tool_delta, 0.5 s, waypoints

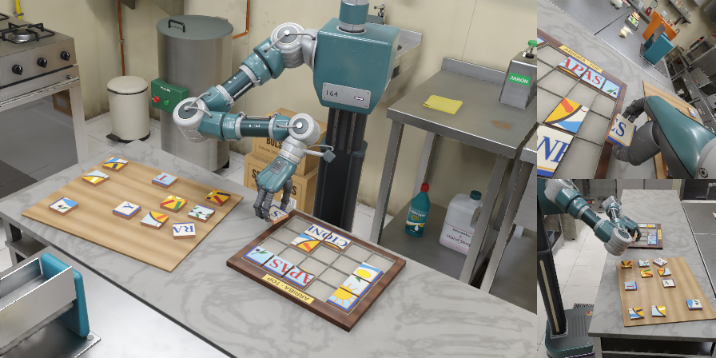R 68 832 1211, 0 100 -1, -71 -1 -71, 49, tips 15 15 124, 24 79 125, 6 79 125, -10 43 56, -22 42 51. Base. Camera 897, 3 52 85, 100 -6 0

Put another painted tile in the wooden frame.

R536443519500500482486t502515498i500492499m500493499r500500500l500500500 B499499500
